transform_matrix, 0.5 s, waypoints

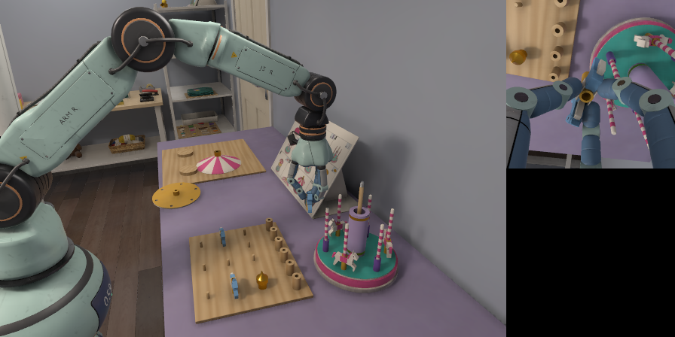R 599 -14 214, -1 0 -100, 93 -36 -1, 17, tips 0 -18 147, 13 8 147, -14 8 147. Base. Camera 289 -650 616, 23 88 -42, 96 -28 -5
matrix: 0.362 0.932 -0.006 0.599 0.932 -0.362 0.000 -0.014 -0.002 -0.005 -1.000 0.214; gripper: 0.017; thumb: 0.000 -0.018 0.147; index: 0.013 0.008 0.147; middle: -0.014 0.008 0.147
base: 0.000 0.000 0.000

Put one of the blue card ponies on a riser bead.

matrix: 0.396 0.918 0.001 0.645 0.918 -0.396 0.001 -0.028 0.001 0.001 -1.000 0.231; gripper: 0.002; thumb: 0.000 -0.015 0.146; index: 0.011 0.006 0.146; middle: -0.013 0.008 0.146
